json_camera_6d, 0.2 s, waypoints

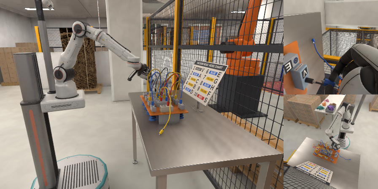R 80 -106 1357, 75 51 42, -33 -26 91, 0, tips 26 50 154, 26 79 156, 9 64 89, -14 62 79, -32 59 72. Base. Camera 1368, -1 -96 -28
{"arm": {"position": [0.080, -0.106, 1.357], "rotation": [-0.570, 0.821, 0.026, -0.331, -0.258, 0.908], "gripper": 0.000, "thumb": [0.026, 0.050, 0.154], "index": [0.026, 0.079, 0.156], "middle": [0.009, 0.064, 0.089], "ring": [-0.014, 0.062, 0.079], "little": [-0.032, 0.059, 0.072]}, "base": [0.000, 0.000, 0.000]}

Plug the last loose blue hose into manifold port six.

{"arm": {"position": [0.081, -0.104, 1.356], "rotation": [-0.570, 0.821, 0.026, -0.323, -0.253, 0.912], "gripper": 0.000, "thumb": [0.031, 0.074, 0.140], "index": [0.031, 0.061, 0.146], "middle": [0.009, 0.064, 0.088], "ring": [-0.014, 0.062, 0.079], "little": [-0.030, 0.060, 0.072]}, "base": [0.000, 0.000, 0.000]}
